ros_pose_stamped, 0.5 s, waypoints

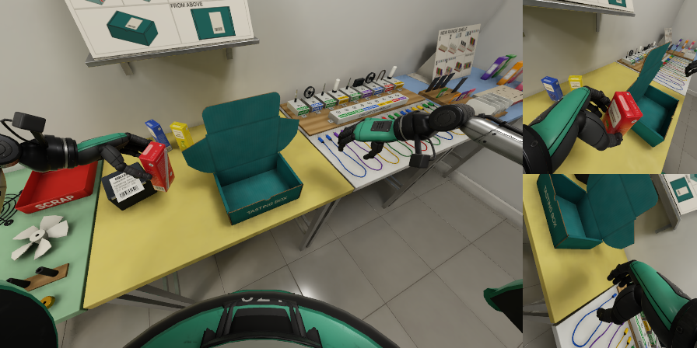R 498 -286 1012, 30 -8 -95, 48 88 8, 60, tips 15 10 124, 21 85 126, 4 84 125, -13 84 122, -27 87 109. L 399 269 1063, -5 -67 -74, -100 10 -2, 52, tips 15 -13 124, 21 -79 125, 4 -79 125, -12 -73 121, -27 -75 109. Base. Head 0 48. Camera 96 0 1392, 64 0 -77, 0 -100 0
right_pose: {position: {x: 0.4984, y: -0.2858, z: 1.0125}, orientation: {x: 0.250, y: 0.955, z: 0.001, w: 0.157}}
right_gripper: {position: 0.0595}
right_thumb: {thumb_x: 0.0146, thumb_y: 0.0098, thumb_z: 0.1245}
right_index: {index_x: 0.0209, index_y: 0.0845, index_z: 0.1258}
right_middle: {middle_x: 0.0037, middle_y: 0.0841, middle_z: 0.1255}
right_ring: {ring_x: -0.0127, ring_y: 0.0844, ring_z: 0.1219}
right_little: {little_x: -0.0271, little_y: 0.0865, little_z: 0.1094}
left_pose: {position: {x: 0.3986, y: 0.2694, z: 1.0632}, orientation: {x: 0.624, y: -0.692, z: 0.251, w: 0.262}}
left_gripper: {position: 0.0515}
left_thumb: {thumb_x: 0.0152, thumb_y: -0.0126, thumb_z: 0.1242}
left_index: {index_x: 0.0210, index_y: -0.0788, index_z: 0.1254}
left_middle: {middle_x: 0.0037, middle_y: -0.0793, middle_z: 0.1254}
left_ring: {ring_x: -0.0125, ring_y: -0.0727, ring_z: 0.1214}
left_little: {little_x: -0.0270, little_y: -0.0752, little_z: 0.1093}
base: {forward: 0.0000, left: 0.0000, turn_left: 0.000}
head: {pan: -0.001, tilt: 0.839}

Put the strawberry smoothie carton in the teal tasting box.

right_pose: {position: {x: 0.4986, y: -0.2857, z: 1.0125}, orientation: {x: 0.250, y: 0.955, z: 0.001, w: 0.158}}
right_gripper: {position: 0.0600}
right_thumb: {thumb_x: 0.0147, thumb_y: 0.0095, thumb_z: 0.1245}
right_index: {index_x: 0.0208, index_y: 0.0847, index_z: 0.1258}
right_middle: {middle_x: 0.0038, middle_y: 0.0848, middle_z: 0.1255}
right_ring: {ring_x: -0.0127, ring_y: 0.0839, ring_z: 0.1219}
right_little: {little_x: -0.0270, little_y: 0.0860, little_z: 0.1095}
left_pose: {position: {x: 0.3868, y: 0.1284, z: 1.0957}, orientation: {x: 0.514, y: -0.847, z: 0.107, w: 0.082}}
left_gripper: {position: 0.0360}
left_thumb: {thumb_x: 0.0162, thumb_y: -0.0246, thumb_z: 0.1226}
left_index: {index_x: 0.0211, index_y: -0.0722, index_z: 0.1246}
left_middle: {middle_x: 0.0038, middle_y: -0.0745, middle_z: 0.1245}
left_ring: {ring_x: -0.0125, ring_y: -0.0726, ring_z: 0.1215}
left_little: {little_x: -0.0271, little_y: -0.0751, little_z: 0.1093}
base: {forward: 0.0000, left: 0.0001, turn_left: 0.000}
